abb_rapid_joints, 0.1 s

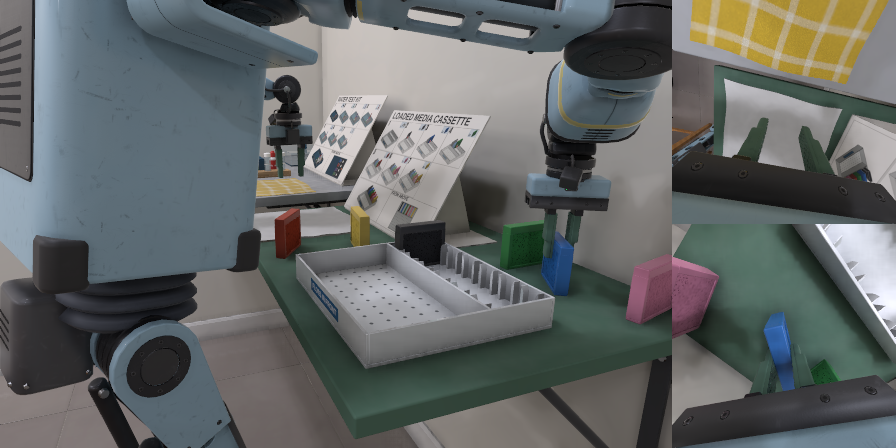R joints 86 54 -98 84 -96 70 -4, 485 -377 61, 0 1 -100, -57 82 1, 19. L joints 80 50 -80 90 -102 84 -75, 490 312 114, 0 -1 -100, 91 -42 0, 44. Torso joints 509. Base. Camera -276 -643 308, 67 69 -27, 71 -70 -1
T_ROB_R: MoveAbsJ [85.8,54.2,-97.7,83.9,-95.7,69.9,-3.5], vmax, fine, tool0;
T_ROB_R: g_MoveTo 19.2;
T_ROB_L: MoveAbsJ [80.0,49.8,-80.3,90.3,-102.3,84.5,-74.7], vmax, fine, tool0;
T_ROB_L: g_MoveTo 43.6;
Set_torso [509.2];
Set_base [0.0,0.0,0.0];

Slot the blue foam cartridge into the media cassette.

T_ROB_R: MoveAbsJ [86.2,54.5,-97.5,84.4,-95.6,70.5,-3.4], vmax, fine, tool0;
T_ROB_R: g_MoveTo 0.3;
